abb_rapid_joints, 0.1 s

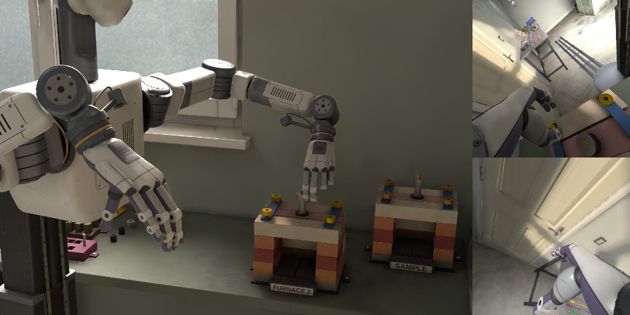R joints 99 89 -65 125 -92 88 -145, 420 -381 491, 0 0 -100, 100 0 0, 96, tips 15 -12 123, 21 106 124, 4 106 125, -13 107 122, -28 104 102. L joints 70 90 -80 94 127 -72 -85, 410 461 262, 0 0 -100, -20 98 0, 40, tips 15 -19 124, 24 -74 125, 6 -75 125, -10 -40 66, -21 -40 59. Torso joints 820. Base. Camera 929 -1181 896, -39 87 -30, 91 41 0
T_ROB_R: MoveAbsJ [99.1,89.2,-64.9,124.7,-91.8,88.0,-144.5], vmax, fine, tool0;
T_ROB_R: g_MoveTo 96.0;
T_ROB_R: Set_thumb [15.0,-12.0,123.1];
T_ROB_R: Set_index [21.1,105.7,124.2];
T_ROB_R: Set_middle [4.0,106.3,125.3];
T_ROB_R: Set_ring [-12.5,106.7,121.6];
T_ROB_R: Set_little [-28.1,104.4,102.2];
T_ROB_L: MoveAbsJ [69.6,90.2,-80.2,93.7,126.8,-72.4,-84.6], vmax, fine, tool0;
T_ROB_L: g_MoveTo 40.2;
T_ROB_L: Set_thumb [15.0,-19.1,124.2];
T_ROB_L: Set_index [24.1,-74.1,125.0];
T_ROB_L: Set_middle [6.4,-74.5,124.9];
T_ROB_L: Set_ring [-10.0,-40.2,65.8];
T_ROB_L: Set_little [-21.2,-39.6,59.3];
Set_torso [819.8];
Set_base [0.0,0.0,0.0];

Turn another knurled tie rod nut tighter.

T_ROB_R: MoveAbsJ [99.1,89.2,-64.9,124.6,-91.9,88.0,-144.6], vmax, fine, tool0;
T_ROB_R: Set_thumb [14.9,-12.0,123.1];
T_ROB_L: MoveAbsJ [68.3,95.5,-80.8,99.7,127.1,-64.7,-76.8], vmax, fine, tool0;
T_ROB_L: g_MoveTo 40.6;
T_ROB_L: Set_thumb [15.7,-18.5,124.2];
T_ROB_L: Set_index [24.1,-74.1,124.9];
T_ROB_L: Set_middle [5.9,-74.9,124.9];
T_ROB_L: Set_ring [-10.1,-40.3,65.6];
T_ROB_L: Set_little [-21.1,-39.0,59.8];
